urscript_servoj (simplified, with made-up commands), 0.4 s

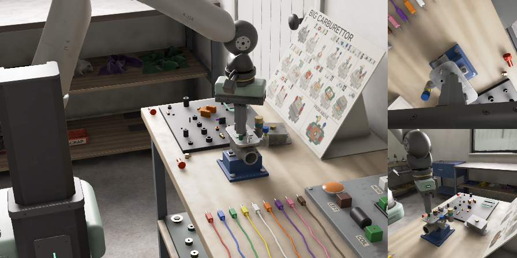R joints 82 16 -15 108 6 56 110, 11 -463 978, 2 -1 -100, 50 87 0, 0. Torso joints 462. Camera -1285 -23 1649, 87 -22 -44, -26 -96 -3
servoj([1.4275, 0.2844, -0.2549, 1.8768, 0.1126, 0.9832, 1.9250])
rq_move(255)
set_torso([0.462])

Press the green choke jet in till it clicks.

servoj([1.4160, 0.2970, -0.2578, 1.8825, 0.0948, 0.9708, 1.9427])
